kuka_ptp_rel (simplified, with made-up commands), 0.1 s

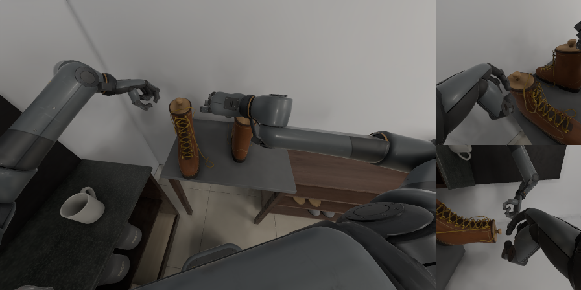R joints 21 83 -33 139 18 -20 12, 542 -120 320, 81 9 -58, 15 92 36, 4, tips 17 32 107, 25 61 109, 6 44 75, -13 40 66. L joints 52 50 -31 96 85 -63 7, 653 89 304, -5 -38 -93, -74 63 -22, 2, tips 18 -34 108, 25 -59 109, 6 -44 75, -13 -40 67. Torso joints 634. Base. Camera 125 -21 630, 62 -17 -76, -27 -96 0

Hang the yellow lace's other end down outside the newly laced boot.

R: GRIP(4.7)
L: PTP_REL {A1 -2.16, A2 0.58, A3 0.51, A4 1.32, A5 -0.03, A6 3.13, A7 2.91}
